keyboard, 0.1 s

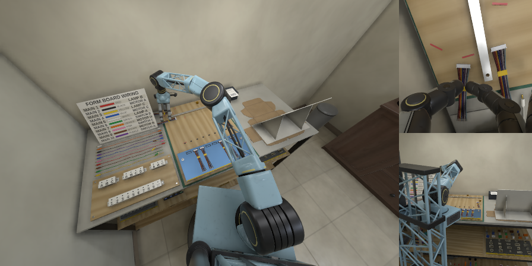R -267 763 801, 0 100 3, 9 3 -100, 2, tips 0 -16 174, 30 119 162, 0 9 176, -30 124 158. Base. Head 7 54. Camera 827, 0 81 59, 100 0 0

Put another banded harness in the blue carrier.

> a7 f1 w1 z6 index 0 -1 1
